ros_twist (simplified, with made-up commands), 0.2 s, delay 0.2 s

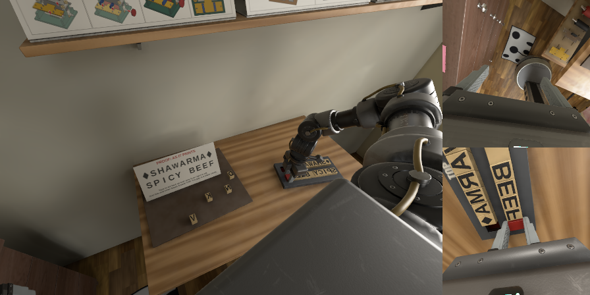R 335 -566 37, 0 0 -100, -91 42 0, 29. L 399 345 204, 0 0 -100, 0 -100 0, 110. Base. Head -35 47. Camera 115 -45 744, 56 -39 -73, -57 -82 0

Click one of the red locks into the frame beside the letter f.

right_twist: {linear: {x: 0.001, y: 0.000, z: -0.029}, angular: {x: 0.00, y: 0.00, z: 0.00}}
right_gripper: {position: 0.021}
left_twist: {linear: {x: 0.000, y: 0.000, z: 0.000}, angular: {x: 0.00, y: 0.00, z: 0.00}}
left_gripper: {position: 0.110}
cmd_vel: {linear: {x: 0.000, y: 0.000}, angular: {z: 0.00}}
head: {pan: 0.00, tilt: 0.00}
